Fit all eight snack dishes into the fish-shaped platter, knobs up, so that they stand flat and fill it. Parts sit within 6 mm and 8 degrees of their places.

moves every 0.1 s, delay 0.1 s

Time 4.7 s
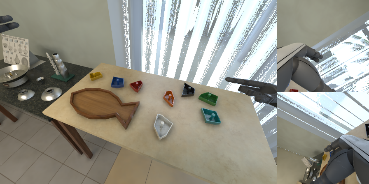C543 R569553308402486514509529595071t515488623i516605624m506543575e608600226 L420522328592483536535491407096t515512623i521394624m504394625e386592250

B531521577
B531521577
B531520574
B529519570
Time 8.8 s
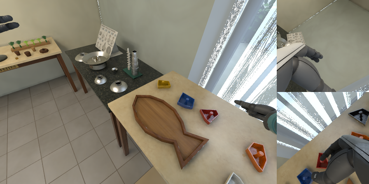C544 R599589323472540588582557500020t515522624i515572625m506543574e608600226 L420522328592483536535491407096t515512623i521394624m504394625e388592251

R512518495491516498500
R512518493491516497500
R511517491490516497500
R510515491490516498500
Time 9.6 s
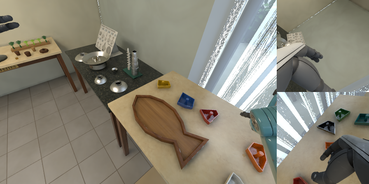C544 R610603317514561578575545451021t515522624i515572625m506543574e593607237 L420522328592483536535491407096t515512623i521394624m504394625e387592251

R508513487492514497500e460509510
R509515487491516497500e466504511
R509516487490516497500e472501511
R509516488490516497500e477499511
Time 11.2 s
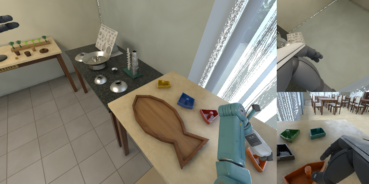C544 R627632299561579508512500401021t515522624i515572625m506543574e566606256 L420522328592483536535491407096t515512623i521394624m504394625e388592251

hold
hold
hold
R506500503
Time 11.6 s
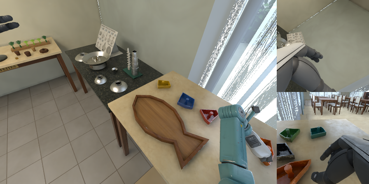C544 R628634299561579508512500401021t515522624i515572625m506543574e568606256 L420522328592483536535491407096t515512623i521394624m504394625e388592251

R512500506
R521499510
R527499513
R524499512
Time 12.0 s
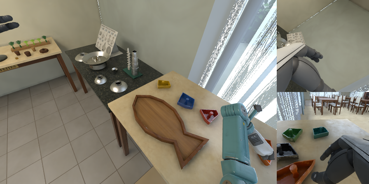C544 R632634301561579508512500401021t515522624i515572625m506543574e571604259 L420522328592483536535491407096t515512623i521394624m504394625e388592251

R517499508
R508499504
hold
R500500500
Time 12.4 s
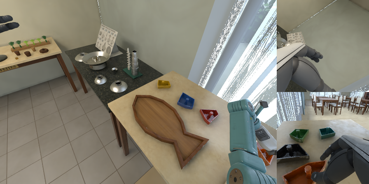C544 R641634305561579508512500401021t515522624i515572625m506543574e576600263 L420522328592483536535491407096t515512623i521394624m504394625e388592251

hold
R501501500t500503500i500499500
R506507500t500505500i500497500
R512513500t500505500
R515516501t500504500i500496500
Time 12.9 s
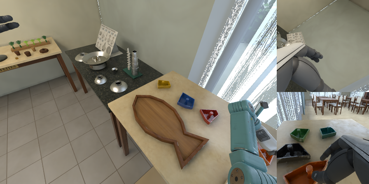C544 R643636305561579508512500401017t515525624i515571625m506543574e577599263 L420522328592483536535491407096t515512623i521394624m504394625e388592251

R515516502500500501500t500504500
R512512501i500497500
R507507501500500500500t500504500i500497500
R503504501t500504500i500497500
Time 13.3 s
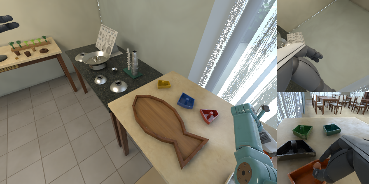C544 R648642305560579507512500401011t515529624i516567625m506543574e581596266 L420522328592483536535491407096t515512623i521394624m504394625e388592251

Ri500496500
Rt500498500
Ri500496500
Ri500496500
Ri500496500
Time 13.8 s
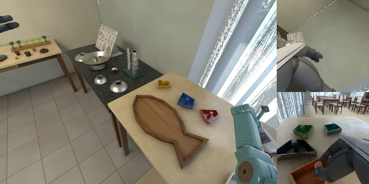C544 R648642306561579507512500401009t515529624i516563625m506543574e581595266 L420522328592483536535491407096t515512623i521394624m504394625e388592251

Rt500501500i499500500
R500500500t500505499i500497499
Rt501510497i501492497m500500497
Rt501515496i502486496
Ri502487496m500500497
Rm500500497
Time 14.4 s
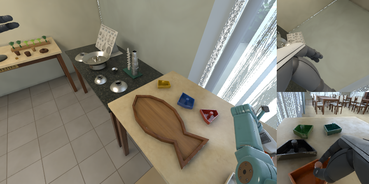C544 R648642306561579507512500401004t515532624i516559625m506544571e581596266 L420522328592483536535491407096t515512623i521394624m504394625e388592251

Rm500500497
Rm500500497
Rm500500497
R500499500
R500494500m500500497
R500487500500499500500
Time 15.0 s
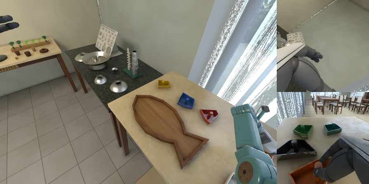C544 R648642306561579507512500401005t515532624i516559625m506544567e581596266 L420522328592483536535491407096t515512623i521394624m504394625e388592251

R495480501500495500500t502513496m500500497
R489476502500490500500
R485481502500485500500
R484488503500482500500m500501499
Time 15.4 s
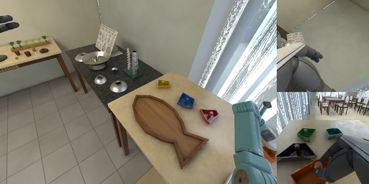C544 R646634307559579514522500402005t515532624i516559625m507544564e579599262 L420522328592483536535491407096t515512623i521394624m504394625e388592251

R484493503500481499500
R483495504500481499500
R482496504500481500500e494515474
R482497504500481500500
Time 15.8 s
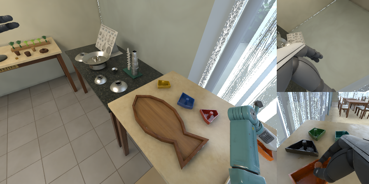C544 R639631308555579528545500411005t515532624i516559625m507545563e573607252 L420522328592483536535491407096t515512623i521394624m504394625e388592251

R482499503500481500500
R481500504500480500500
R481499504500481500500e500508475
R481499505500481500500e512505474
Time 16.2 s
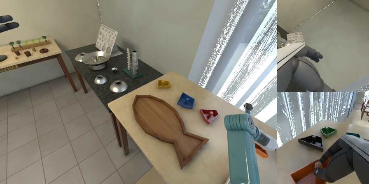C544 R630630311543579543571500430005t515532624i516559625m507545563e571612242 L420522328592483536535491407096t515512623i521394624m504394625e388592251

R482500505500481500500e522503473
R481501504500481500500e521502475
R481500504500481500500e513502477
R481499505500480501500
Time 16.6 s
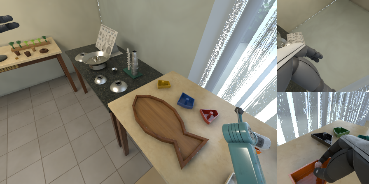C544 R621631313530579553588499452005t515532624i516559625m507545563e578614231 L420522328592483536535491407096t515512623i521394624m504394625e387592251

R481499505500481501500e501502482
R482500505500481500500
R482500505501481500500
R482499506501480500500
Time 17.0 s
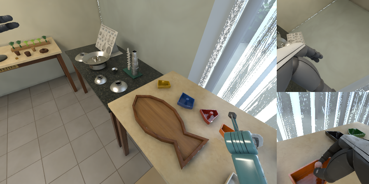C544 R614630315515579559597500475005t515532624i516559625m507545563e580615223 L420522328592483536535491407096t515512623i521394624m504394625e388592251

R481499506500480500500
R481499506500481500500
R482500505500481500500
R482500506500481500500
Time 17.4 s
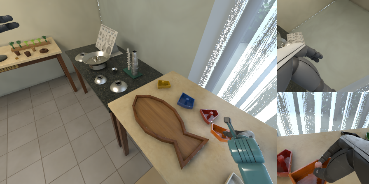C544 R604630318496579561600500507005t515532624i516559625m507545563e584614217 L420522328592483536535491407096t515512623i521394624m504394625e388592251

R482500506500481500500e519493492
R481499506500481501500
R481499506500481501500
R481499506500480500500
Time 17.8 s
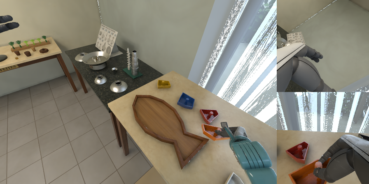C544 R596630320481579558595500531005t515532624i516559625m507545563e591611214 L420522328592483536535491407096t515512623i521394624m504394625e388592251

R482499507500480500500
R482499507500481501500
R481499507500481501500
R481500507501481500500e521487506
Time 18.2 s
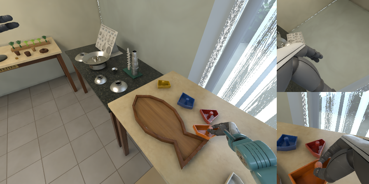C544 R587630323464579549581500559005t515532624i516559625m507545563e598607214 L420522328592483536535491407096t515512623i521394624m504394625e387592251

R481500507501481500500e521486508
R482500507500481500500
R481499507500480500500
R481499507500480501500
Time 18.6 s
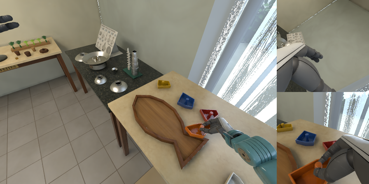C544 R578631326452579537561500579005t515532624i516559625m507545563e606602218 L420522328592483536535491407096t515512623i521394624m504394625e388592251

R481499507500481501500
R481499508500481500500
R480499508500481500500
R481499508500481500500
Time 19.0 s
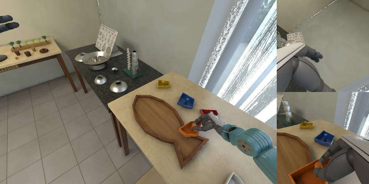C544 R569631328443579522536500593005t515532624i516559625m507545563e612597225 L420522328592483536535491407096t515512623i521394624m504394625e388592251

R481499507500481500500t503513496
R480500507500480500500
R480500508500480501500
R480501508500481501500
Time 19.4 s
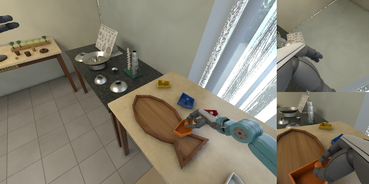C544 R561631331440580505508500600005t516532624i516559625m507545563e614593235 L420522328592483536535491407096t515512623i521394624m504394625e388592251

R482502507500482500500
R485503505500484500500
R491504503500489500500
R495506501500493500500
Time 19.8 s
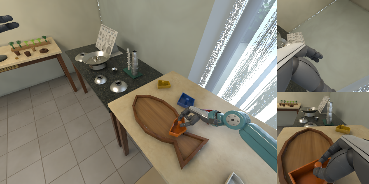C544 R554632333440579490484500599005t516532624i516559625m507545563e610592245 L420522328592483536535491407096t515512623i521394624m504394625e388592251

R498505500
hold
R501500500500500500500
hold
